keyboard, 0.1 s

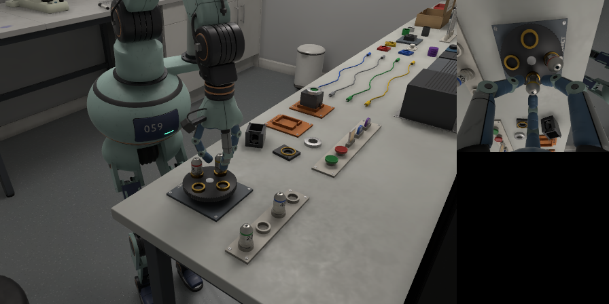R -16 453 707, 0 100 0, -31 0 95, 34, tips 0 -25 146, 21 12 146, -22 13 146. Base. Camera 529, 0 53 85, 100 0 0

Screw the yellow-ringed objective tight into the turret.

> e1 x8 thumb 0 3 0 index -2 -1 0 middle 2 -1 0
